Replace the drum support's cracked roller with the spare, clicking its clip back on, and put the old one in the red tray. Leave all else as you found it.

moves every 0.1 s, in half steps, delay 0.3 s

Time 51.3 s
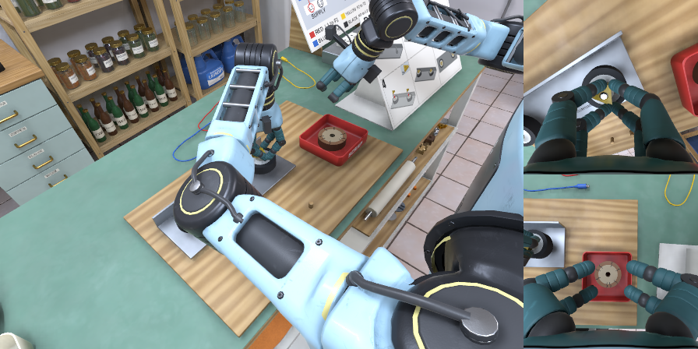C547 R537602410465588532567500574034t519475609i519525610m481525609r481475609e626581406 L495621385499600504596500529001t519505629i519487630m481497629r481506630e485574307

Lt500502500i500498500m500498500r500502500
Lt500504500i500496500m500496500r500503500
Lt500512500i500490500m500487500r500511499
Lt500515501i500486500m500482501r500515499
Li500490500m500483501r500512500
Li500499500m500492501r500506500
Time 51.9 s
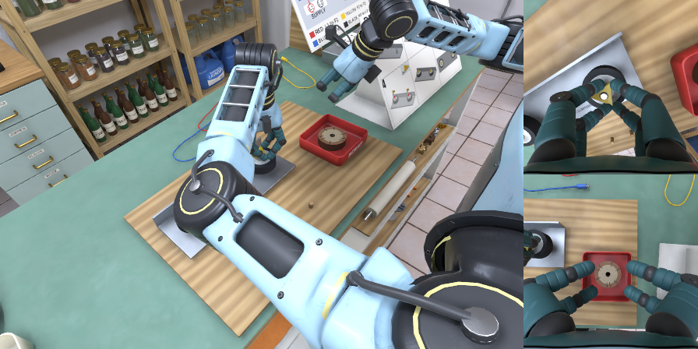C547 R537602410465588532567500574034t519475609i519525610m481525609r481475609e626581406 L495621385499600504596500529007t519507630i519484631m481495629r481509631e485574307

Li500505500
hold
hold
Lm500501500
hold
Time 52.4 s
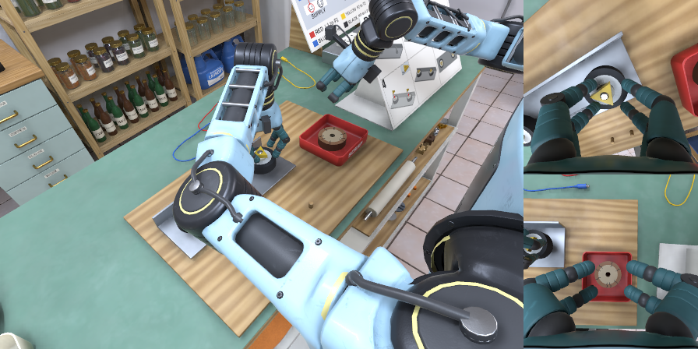C547 R536602410465588532567500574034t519475609i519525610m481525609r481475609e626581406 L495621385498600505596500529031t519522631i519475631m481477631r481522631e485574307

hold
L500490497
L500478497
L500468497500502500500
L499466498500504500500
L498474501500512500500
L498484504500522500500
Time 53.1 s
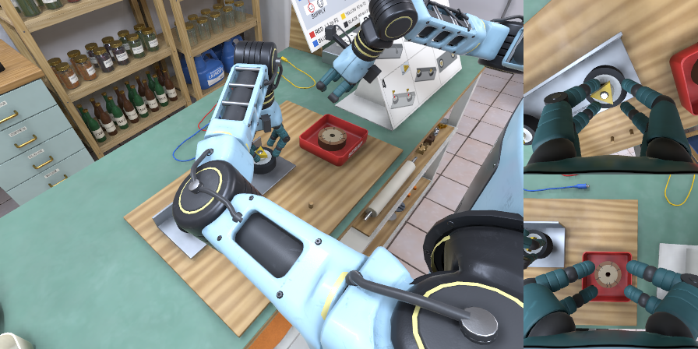C547 R536602410465588532567500574034t519475609i519525610m481525609r481475609e626581406 L495619385499600505596500529028t519522631i519478631m481478631r481523631e485573308

L495492506500532500500
L495498509500540500500
L495498509500542500500
L495498509500542500500
L496498508502536499500
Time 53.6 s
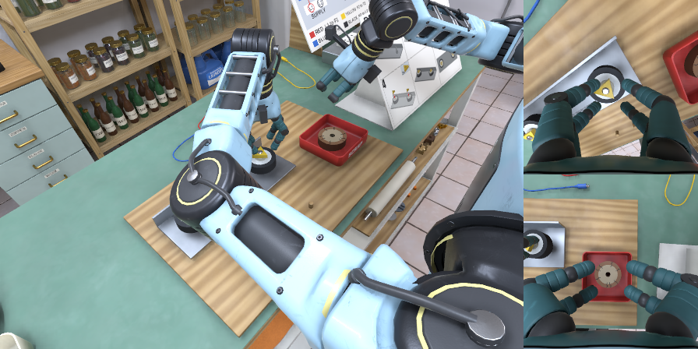C547 R536602410465588532567500574034t519475609i519525610m481525609r481475609e626581406 L494615387499600504599500515028t519522631i519478631m481478631r481523631e485570309

L496500505502528499500
L497500502501518502500
L497498500501510502500
hold
L500498497
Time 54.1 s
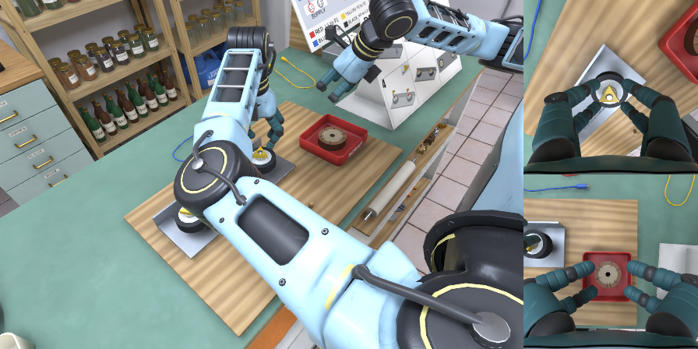C547 R537602410465588532567500574034t519475609i519525610m481525609r481475609e626581406 L493615389501600504599500490028t519522631i519478631m481478631r481523631e486569310

hold
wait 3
L500500497500498500500t499490500i500509500m500510500r500490500
L500502497500496500500t499493498i500511497m500511497r500489497
L500504497500496500500t500497500i500503500m500503500r500497500
L500506497500494500500t500497501i500503501m500503501r500497501
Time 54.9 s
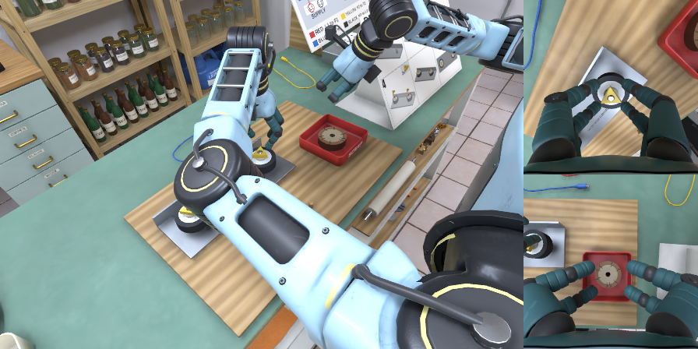C547 R536602410465588532567500574034t519475609i519525610m481525609r481475609e626581406 L493615389500600505599500485027t519522631i519478631m481478631r481522631e486568310

L500508497500494500500
L499508496500494500500i500503501r500497501
L499506496500494500500t500490496i500515494m500515494r500485494
L499506496t500499500i500501500m500501500r500499500
L500506497500496500500
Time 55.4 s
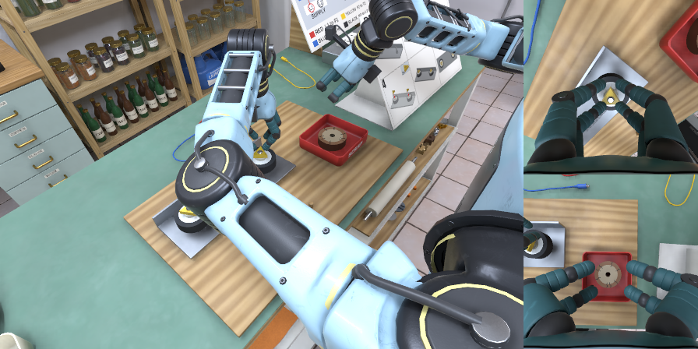C547 R536602410465588532567500574034t519475609i519525610m481525609r481475609e626581406 L493616389500600505599500490010t518513631i519487631m481487631r481514631e487569311

L500508497r500505502
L502508496
L502510496t500501500
L500510497
L500512497
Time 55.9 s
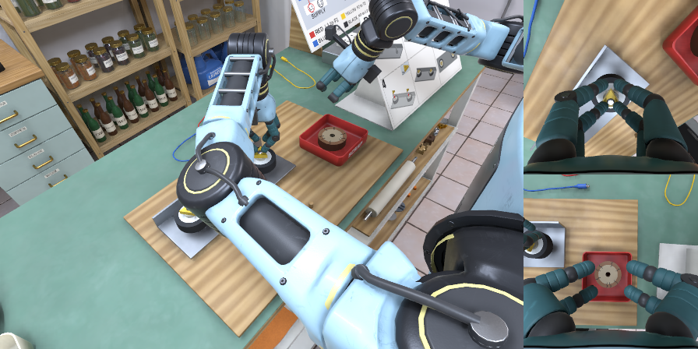C547 R536602410465588532567500574034t519475609i519525610m481525609r481475609e626581406 L493618389500600504600500492007t518512631i519488631m481489631r481511631e487570310

L500514497
L500516497502500499500m500499501r500502501
Lm500499501
hold
Lr500503502
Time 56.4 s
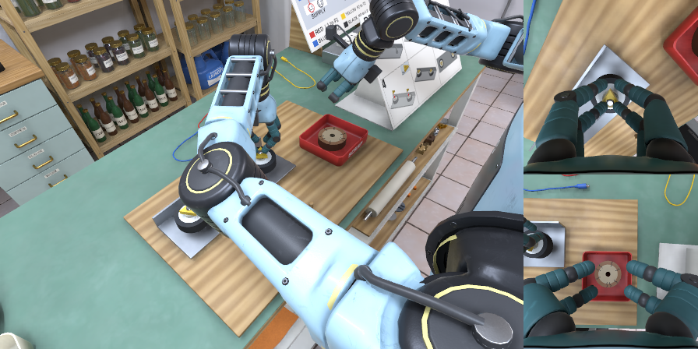C547 R537602410465588532567500574034t519475609i519525610m481525609r481475609e626581406 L493618389500600504600501492008t518512631i519488631m481488630r481511630e487570311

hold
Lm500499502
Lr500504503
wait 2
L498506497t500512500i500488500m500485502r500518502
L498498497i500487500m500483501r500522501
L499494498m500480501r500524501
Li500495500r500513500
L503494500m500498500r500499500
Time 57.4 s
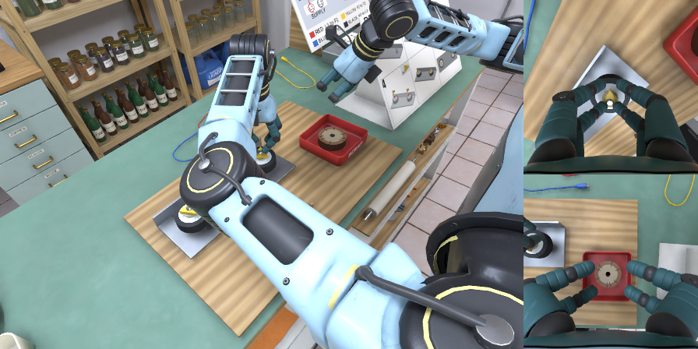C547 R537602410465588532567500574034t519475609i519525610m481525609r481475609e626581406 L493618389500600504600500492019t518518631i519483631m481486631r481513631e487570311

L503496500m500504500r500494500
L501498502m500505499r500494499
L498500501m500504499r500496499
L500506500
L499512498
